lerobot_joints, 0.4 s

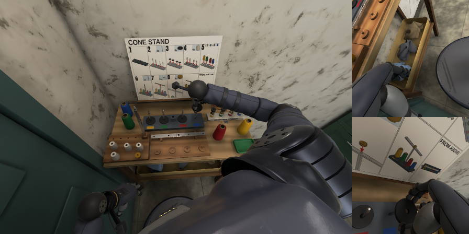R joints 21 60 -31 121 25 -104 93, 454 -394 142, -1 0 -100, 52 -85 0, 49, tips 15 14 124, 24 77 125, 7 79 125, -10 42 56, -22 41 51. L joints -15 14 -25 123 20 -88 -38, 268 97 -22, -13 25 -96, -34 90 28, 96, tips 15 12 123, 21 -106 124, 4 -106 125, -13 -107 122, -28 -104 102. Torso joints 737. Base. Head -33 52. Camera 114 -41 661, 52 -33 -79, -54 -84 0
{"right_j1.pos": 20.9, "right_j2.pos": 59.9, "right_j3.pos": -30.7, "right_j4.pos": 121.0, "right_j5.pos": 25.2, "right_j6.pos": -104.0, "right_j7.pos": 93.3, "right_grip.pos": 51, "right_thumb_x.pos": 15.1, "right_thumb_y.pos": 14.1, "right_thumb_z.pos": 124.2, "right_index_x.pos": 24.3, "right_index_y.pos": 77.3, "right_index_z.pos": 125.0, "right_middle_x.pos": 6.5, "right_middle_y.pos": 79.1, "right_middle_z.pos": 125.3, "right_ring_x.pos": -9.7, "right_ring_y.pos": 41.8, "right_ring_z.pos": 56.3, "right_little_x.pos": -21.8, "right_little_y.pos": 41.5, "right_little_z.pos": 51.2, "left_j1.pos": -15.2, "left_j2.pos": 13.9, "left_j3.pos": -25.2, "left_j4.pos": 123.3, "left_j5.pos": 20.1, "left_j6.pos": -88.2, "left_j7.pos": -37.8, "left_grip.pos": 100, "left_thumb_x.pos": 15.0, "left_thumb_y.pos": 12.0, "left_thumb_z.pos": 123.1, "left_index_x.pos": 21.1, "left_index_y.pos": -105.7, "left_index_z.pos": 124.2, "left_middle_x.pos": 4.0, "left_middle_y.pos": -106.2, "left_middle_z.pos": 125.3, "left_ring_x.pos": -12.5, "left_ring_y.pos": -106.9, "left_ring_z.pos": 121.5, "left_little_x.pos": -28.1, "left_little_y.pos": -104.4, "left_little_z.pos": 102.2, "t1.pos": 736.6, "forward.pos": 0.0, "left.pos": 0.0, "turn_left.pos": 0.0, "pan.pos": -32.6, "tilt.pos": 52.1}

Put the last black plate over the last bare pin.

{"right_j1.pos": 20.4, "right_j2.pos": 60.4, "right_j3.pos": -30.5, "right_j4.pos": 119.0, "right_j5.pos": 24.8, "right_j6.pos": -101.4, "right_j7.pos": 92.5, "right_grip.pos": 36, "right_thumb_x.pos": 16.2, "right_thumb_y.pos": 28.3, "right_thumb_z.pos": 122.3, "right_index_x.pos": 23.5, "right_index_y.pos": 69.8, "right_index_z.pos": 124.0, "right_middle_x.pos": 6.3, "right_middle_y.pos": 70.4, "right_middle_z.pos": 123.0, "right_ring_x.pos": -10.7, "right_ring_y.pos": 42.8, "right_ring_z.pos": 55.3, "right_little_x.pos": -21.5, "right_little_y.pos": 41.6, "right_little_z.pos": 50.9, "left_j1.pos": -15.2, "left_j2.pos": 13.9, "left_j3.pos": -25.2, "left_j4.pos": 123.3, "left_j5.pos": 20.1, "left_j6.pos": -88.3, "left_j7.pos": -37.8, "left_grip.pos": 100, "left_thumb_x.pos": 15.0, "left_thumb_y.pos": 11.9, "left_thumb_z.pos": 123.1, "left_index_x.pos": 21.1, "left_index_y.pos": -105.6, "left_index_z.pos": 124.2, "left_middle_x.pos": 3.9, "left_middle_y.pos": -106.2, "left_middle_z.pos": 125.3, "left_ring_x.pos": -12.6, "left_ring_y.pos": -106.9, "left_ring_z.pos": 121.5, "left_little_x.pos": -28.2, "left_little_y.pos": -104.4, "left_little_z.pos": 102.2, "t1.pos": 736.6, "forward.pos": 0.0, "left.pos": 0.0, "turn_left.pos": 0.0, "pan.pos": -32.4, "tilt.pos": 52.1}
